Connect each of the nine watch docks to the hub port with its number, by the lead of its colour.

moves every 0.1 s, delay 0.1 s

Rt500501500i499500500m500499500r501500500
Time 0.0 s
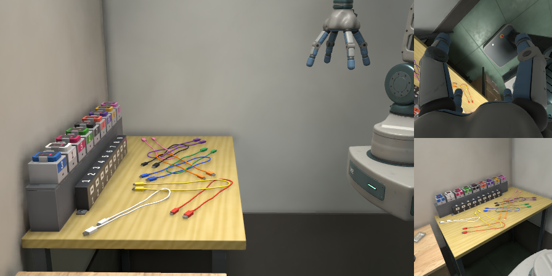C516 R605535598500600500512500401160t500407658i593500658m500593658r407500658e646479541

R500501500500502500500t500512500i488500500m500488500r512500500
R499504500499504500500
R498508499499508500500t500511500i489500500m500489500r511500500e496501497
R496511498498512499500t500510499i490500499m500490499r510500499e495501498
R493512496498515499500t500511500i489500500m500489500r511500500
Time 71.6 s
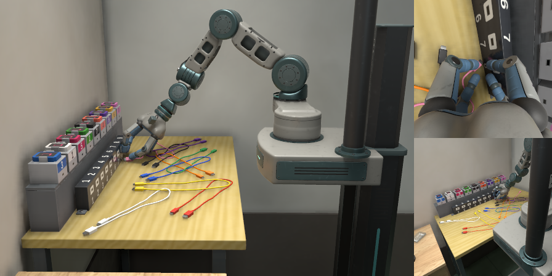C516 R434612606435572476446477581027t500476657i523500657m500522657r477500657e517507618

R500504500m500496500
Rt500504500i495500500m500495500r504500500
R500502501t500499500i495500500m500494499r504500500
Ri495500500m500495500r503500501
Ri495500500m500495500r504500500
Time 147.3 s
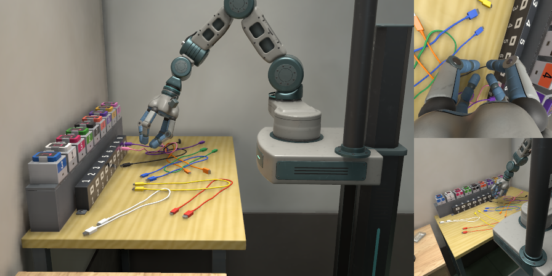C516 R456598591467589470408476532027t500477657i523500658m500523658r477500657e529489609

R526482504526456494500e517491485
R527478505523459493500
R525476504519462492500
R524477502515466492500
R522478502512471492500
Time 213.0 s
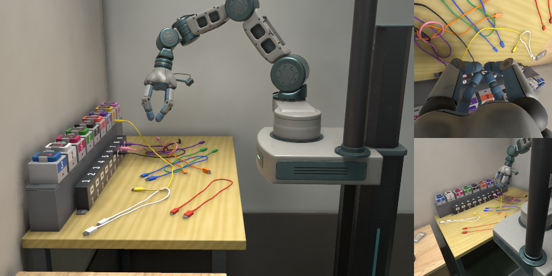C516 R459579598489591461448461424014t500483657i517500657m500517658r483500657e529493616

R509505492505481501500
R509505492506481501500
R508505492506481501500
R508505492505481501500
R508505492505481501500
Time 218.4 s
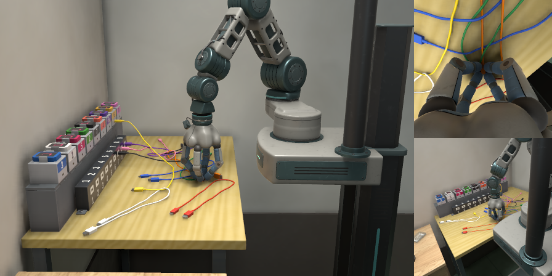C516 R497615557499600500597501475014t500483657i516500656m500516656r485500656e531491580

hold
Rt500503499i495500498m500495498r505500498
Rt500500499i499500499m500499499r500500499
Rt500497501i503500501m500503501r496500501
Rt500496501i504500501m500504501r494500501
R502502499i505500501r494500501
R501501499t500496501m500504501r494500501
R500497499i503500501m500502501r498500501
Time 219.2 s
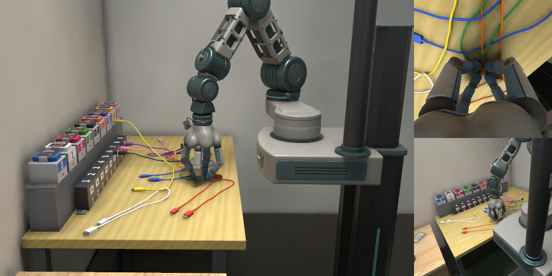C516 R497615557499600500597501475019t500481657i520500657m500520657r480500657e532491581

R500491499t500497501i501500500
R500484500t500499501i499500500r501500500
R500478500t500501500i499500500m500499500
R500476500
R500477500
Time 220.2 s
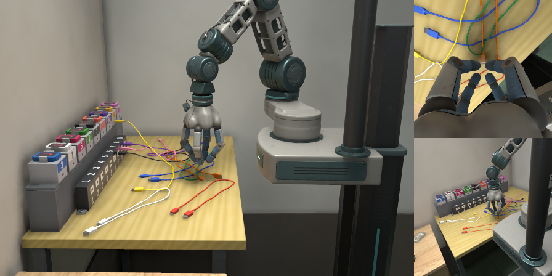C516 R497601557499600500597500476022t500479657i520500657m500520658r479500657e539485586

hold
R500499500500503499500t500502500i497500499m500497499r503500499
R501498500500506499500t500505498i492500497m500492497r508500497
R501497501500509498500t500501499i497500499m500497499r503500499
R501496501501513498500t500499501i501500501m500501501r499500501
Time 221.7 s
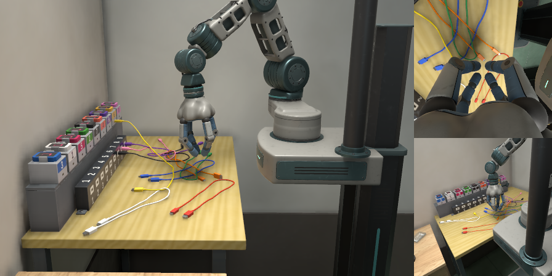C516 R495596559511599495552490415019t500480658i519500657m500519657r481500658e537486589

R495497502499519497500
R495498502499519497500
R495498501499519497500
R495498501499519497500
R494498502499519497500
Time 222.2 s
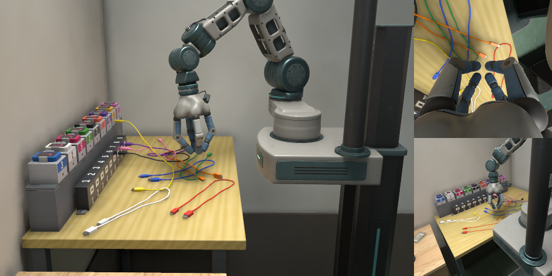C516 R493594559514598489519486403019t500480658i519500657m500519657r481500658e535487591

R494498502498519497500
R494498502498520497500
R494498501498520497500
R493498501498519497500
R493499502498519497500e501504505
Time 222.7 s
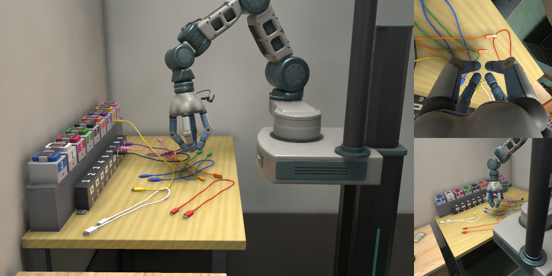C516 R489593560514597481482483403019t500480658i519500657m500519657r481500658e534488594

R493499502498519498500
R493498502498519498500
R492499501498519498500
R492500501498519497500
R493499502498519498500
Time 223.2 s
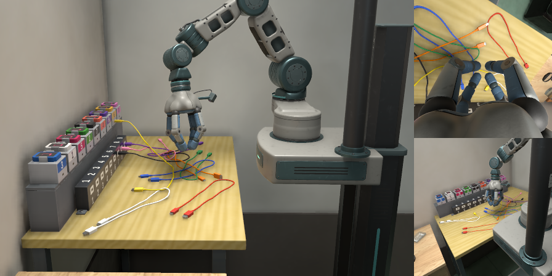C516 R486593560510596474452482414019t500480658i519500657m500519657r481500658e534489596

R492499502497519498500
R492499502497520498500
R492500502498520498500
R492500502498519498500
R492500503497519498500
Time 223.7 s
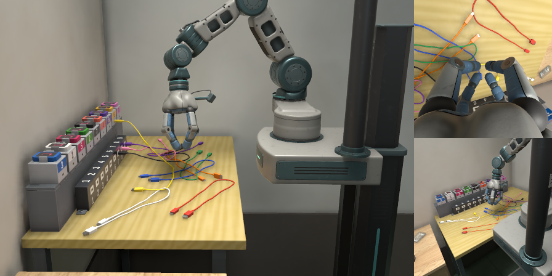C516 R481592561503594467422482440019t500480658i519500657m500519657r481500658e534489598

R492500503497519498500
R492500503497519499500
R491500502497519499500
R491500503497519499500
R491501503497519499500
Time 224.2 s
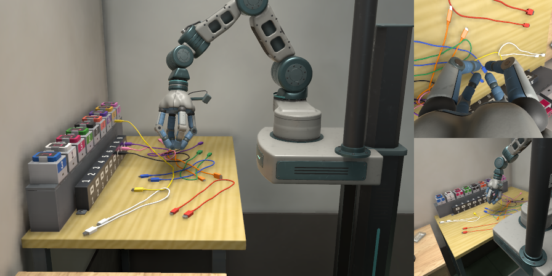C516 R476592562493592463406482472019t500480658i519500657m500519657r481500658e534488600

R492501503497520499500e505501501
R492501503497520498500e507503500
R492501503497519499500e505502500
R492502503497519499500
R491503504497519499500
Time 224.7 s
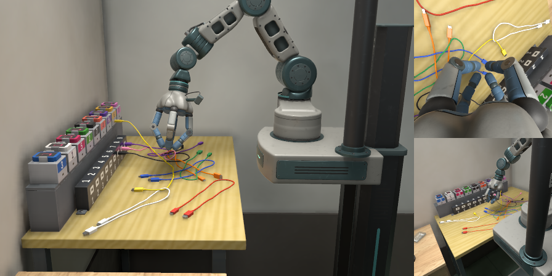C516 R471593564482591462402484508019t500480658i519500657m500519657r481500658e537489600

R491502504497519499500
R492502504497519500500
R492503504497519500500
R493503504497519499500
R493504505497519499500
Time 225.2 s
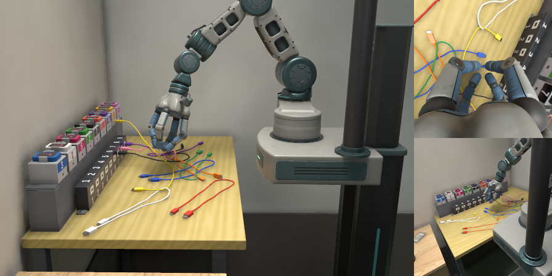C516 R466594566470589465411487543019t500480658i519500657m500519657r481500658e538489600

R493505505497520500500
R494505504497520500500
R495506504498519500500t500498500i502500500m500502500r498500500
R496507504498518500500
R496507504498516501500m500502500r498500500
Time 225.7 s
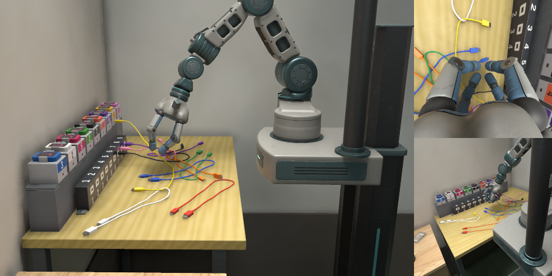C516 R463597568460588473431490572022t500479658i520500657m500520657r480500658e538489597

R497506504498513501500e502504495
R499506503498510500500
R500504501499507500500
R499503500499505500500
hold
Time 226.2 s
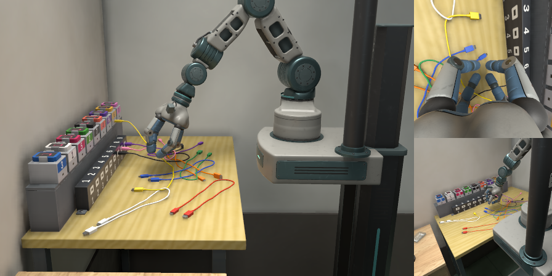C516 R462600570455587478445492583023t500479658i521500657m500521657r479500658e538490595

hold
hold
R496502499500500502500
R492505498499500504500
R489510496498500508500
R487515496497501512500
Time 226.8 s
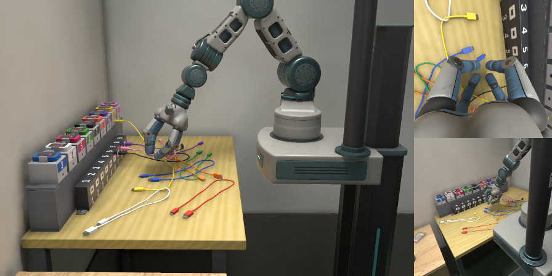C516 R459602569452585477445491583023t500479658i521500657m500521657r479500658e535492595

R489517496496501513500
R491517497497501512500
R494516498498500509500
R496514499498500506500
R498511500
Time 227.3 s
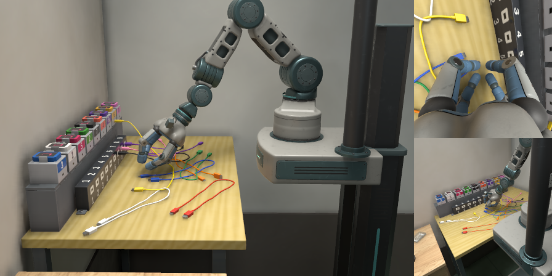C516 R454610567436573474448486584023t500479658i521500657m500521657r479500658e528500593

R499509500
R499506499
R499504500
hold
R500501500r498500501
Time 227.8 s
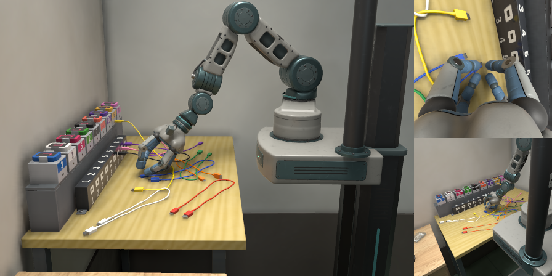C516 R453613567435571473449486585023t500479658i521500657m500521657r481500657e526502593

Rr497500501
Rr496500501
Rt500505500i495500500m500495500r502500501
R500502500
Rt500505500i495500500r503500501
R500503499t500505500i495500500m500495500r503500501
R500503499t500505500i495500500m500495500r503500501
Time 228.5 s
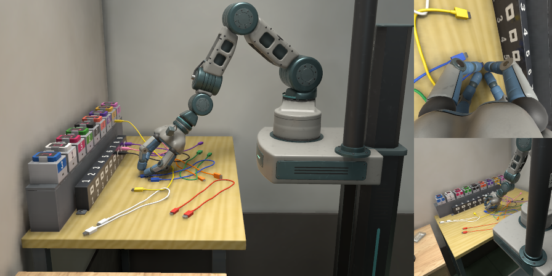C516 R453614567435571473449486585013t500484658i516500658m500516657r485500657e526503593

R500504499t500500499i495500500r503500501
Rt500499499i495500500m500495500r505500500
Ri495500500m500495500r505500500
R500504499i494500500m500495500r506500500
R500503499i494500499m500494499r506500499
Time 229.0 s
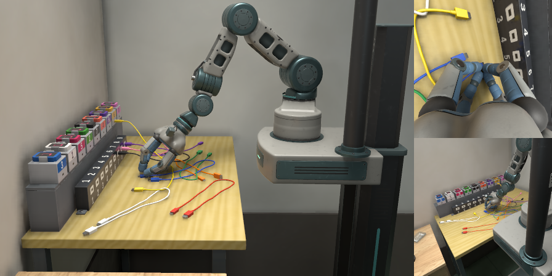C516 R454614567435571473449486585009t500483657i511500659m500512659r488500659e526503593

R500501499t500503499i492500496m500492496r507500496
R500497499t500512494i480500487m500479487r520500487
R499492499t500521488i468500476m500468476r531500477
R498486499t500521487i469500476m500468476r531500477
R497484500t500516491i477500484m500476484r522500485
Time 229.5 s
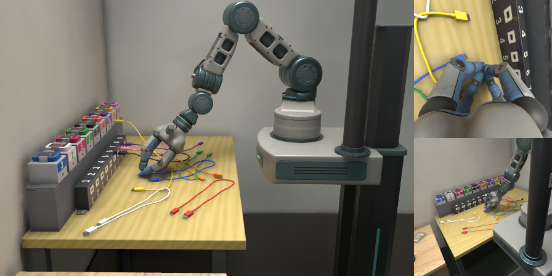C516 R453612567435571473449486585008t500483657i508500657m500510658r491500657e527502593

R496484499t500511494i485500490m500483489r515500491
R495485499e510493501
R495488498
R496492499m500482490
R498496499
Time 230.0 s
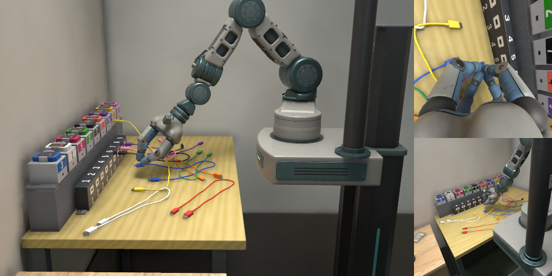C516 R451604566435571473449486585008t500483657i508500657m500511658r491500657e531497594

hold
hold
hold
R499497500500498500500
R499492498500494500500
R501488494500490500500
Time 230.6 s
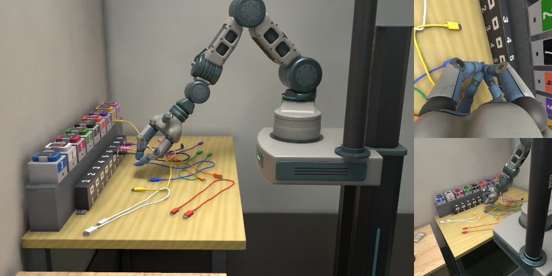C516 R451603566436571472447486584009t500483657i508500657m500511658r491500657e532496595

R503487489500486500500
R504486485500483500500
R506487481500482500500t500512494i483500490m500480489r517500490
R508489479499481500500t500515492i479500487m500477486r520500487
R510491477499480500500t500514493i481500488m500479487r519500488
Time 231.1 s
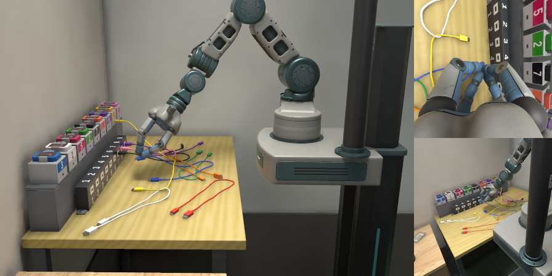C516 R454596558446571455426485566009t500483657i508500657m500511658r491500657e532494599

R511493477500480500500t500515492i479500486m500477485r520500487
R511495476500480500500t500514493i481500488m500479487r518500489
R512498475500480500500t500511494i485500490m500482489r515500491
R512500475499480499500
R514502475499481499500
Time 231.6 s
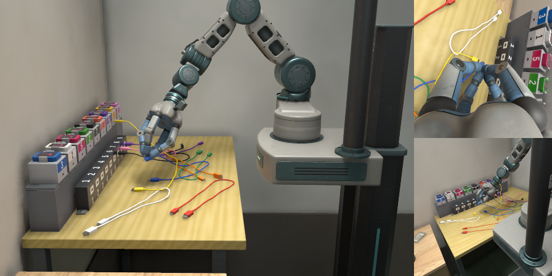C516 R460593545466571439407485535009t500483657i508500657m500511658r491500657e526496599

R514503475500481500500i484500491m500482490e487509495
R514507475500481500500e486511494
R515510475500480500500
R515515475500480499500
R515518475499481500500
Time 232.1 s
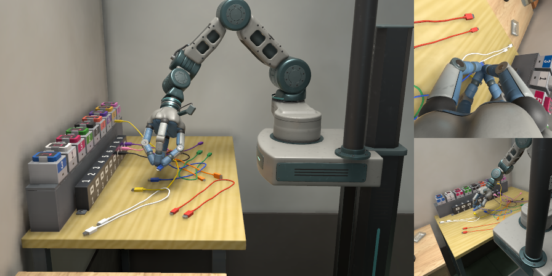C516 R469597531490571431401486500009t500483657i508500657m500511658r491500657e517501595

R515524477499486500500
R511526482500491500500
R508524487
R504520493
R502514497e496510496
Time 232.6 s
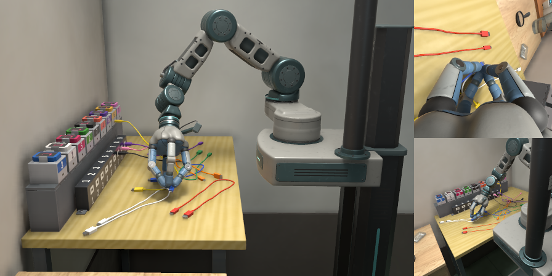C516 R475609522503571430403486482009t500483657i508500657m500511658r491500657e508509589

R501509499e499508498
hold
R500502500
hold
hold
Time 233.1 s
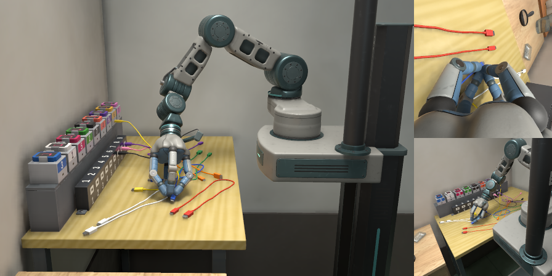C516 R476612521503571430403486482009t500483657i508500657m500511658r491500657e508511589

Rt500511495i485500491
Rt500507496i491500494m500489493r508500494
Rt500501498i504500498m500501497r497500498
Rt500496500i512500500m500509499r488500500
Rt500495501i513500501m500510500r488500501
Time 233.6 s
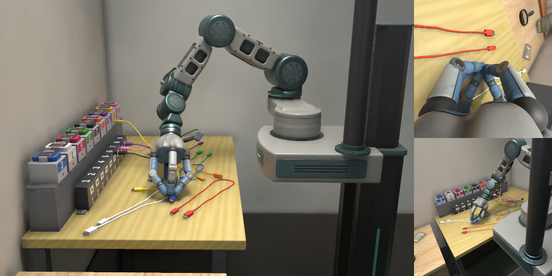C516 R476612521503571430403486482012t500483656i512500656m500514657r488500656e508511589

hold
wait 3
Rr498500501
hold
R500499501
R500498501
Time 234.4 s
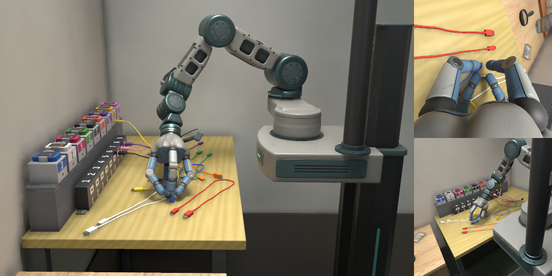C516 R476612521503571430403486482024t500478658i522500658m500522658r479500657e508511589

R500494501
R500490501
R500483503r500500501
R500478505r501500500
R501478507r501500500
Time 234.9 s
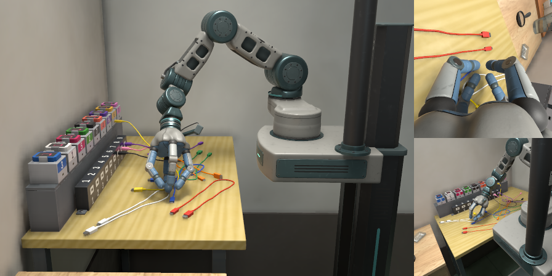C516 R476605523502571430403486482024t500478658i522500658m500522658r478500658e511507591

R501483507
R500488505
R500493503
hold
hold
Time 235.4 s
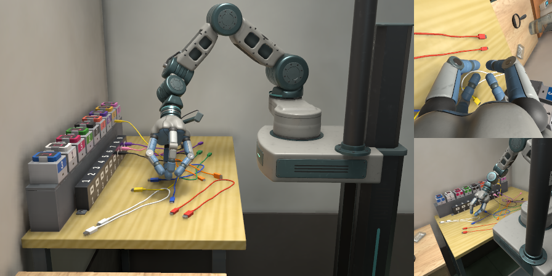C516 R476600525503571430403486482024t500478658i522500658m500522658r478500658e514503593

R500500500
hold
Rt500498500i502500500m500502500r498500500
R500497500501502500500
R499495500501505500500
R499492503502510500500
R498491506503513500500
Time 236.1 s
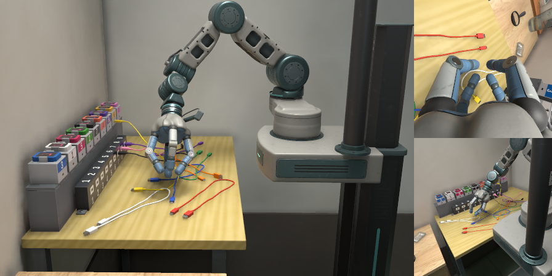C516 R475598526497572431402486489028t500476658i524500658m500523658r477500658e517500592

R497490510503516501500
R496491513504518500500
R496492516504519500500
R496493518504519500500e529486500
R497494519504519499500e528489499
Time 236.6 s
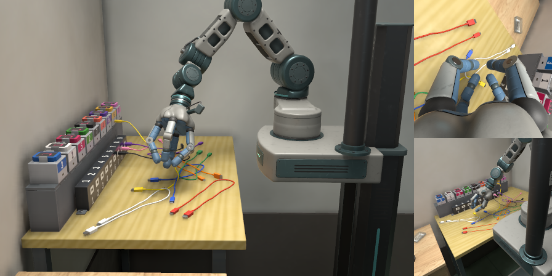C516 R473594533476576440403485520028t500476658i524500658m500524658r477500658e531492593

R497495519504519499500
R497496519504519499500
R497497520504519498500
R498498521504519498500
R499499521504519498500
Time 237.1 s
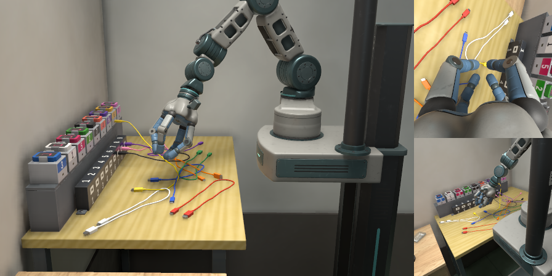C516 R471592544460581457415486551028t500476658i524500658m500524658r477500658e542487592

R499501520504519498500
R500502520504519498500e507494497
R500504519504518497500e501494497
R500506519503518497500e498496496
R501508516503518497500e496498494
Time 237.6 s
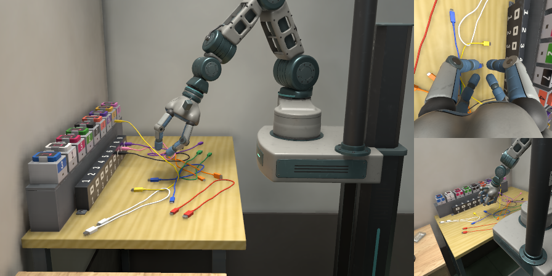C516 R470593555453585477437485576028t500476658i524500658m500524658r477500658e545484590

R502510513503516498500e493500493
R501511509502513498500e490501493
R501511506501511498500e489500493
R502510503501507499500
R501507501501504499500
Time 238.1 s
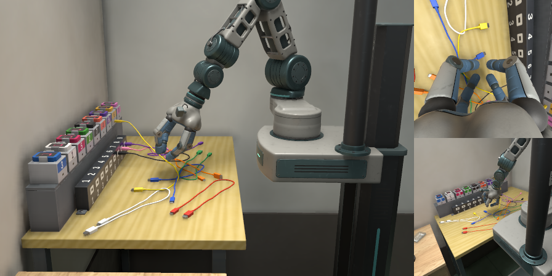C516 R471599560452587490455485588028t500476658i524500658m500524658r477500658e540484587

hold
hold
R500500499
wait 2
R496502500500501502500
R492505499500501505500
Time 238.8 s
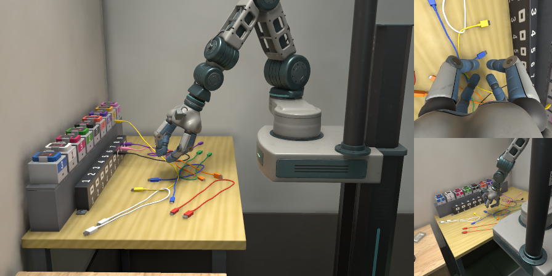C516 R470600560451587492457484589028t500476658i524500658m500524658r477500658e539485586

R488511498499501509500
R486515498499502513500e482513481
R489517498498502513500
R491517497498502512500
R494516499499502509500
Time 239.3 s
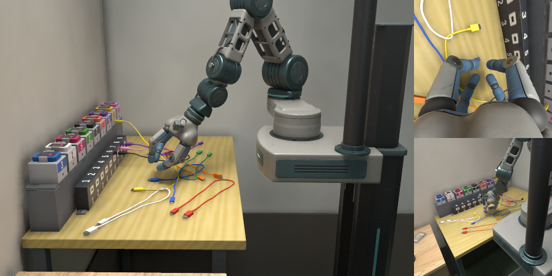C516 R464607559435576491463479590028t500476658i524500658m500524658r477500658e532492577

R496514499500501506500
R498512499500500503500
R499509500
R500506500
R500504500
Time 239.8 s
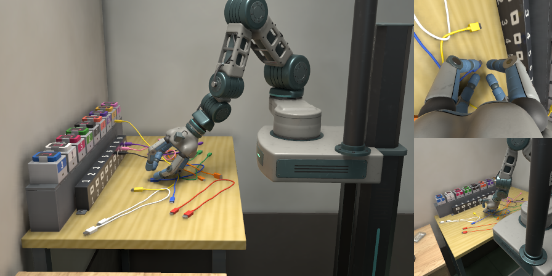C516 R462613559431572492465477591028t500476658i524500658m500524658r478500657e529498572

Re496502496
hold
Rr497500501
Rr496500501
hold
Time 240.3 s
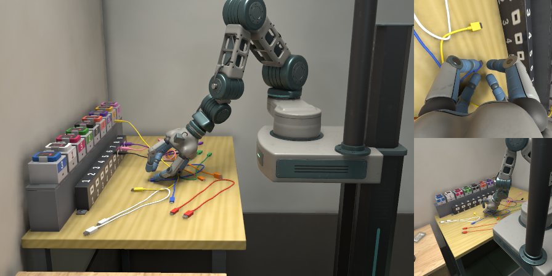C516 R463613559431572492465477591028t500476658i524500658m500524658r479500657e528499571

Rt500506500i494500500m500495500r502500501
R500501500
Rt500506500i494500500m500495500r503500501
Rt500506500i494500500m500495500r504500501
Rt500501500i494500500m500495500r505500500
Rt500500499i494500500m500495500r506500500
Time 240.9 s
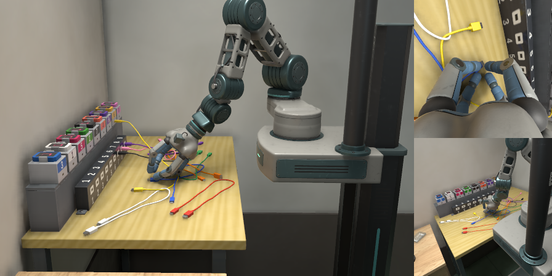C516 R463613558431572491465477591016t500482659i516500658m500518658r481500658e528499571

Ri494500500m500495500r507500499
Ri494500500m500495500r507500499
Ri494500499m500494500r507500499
Ri493500499m500494499r507500499
Ri493500499m500493499r507500499
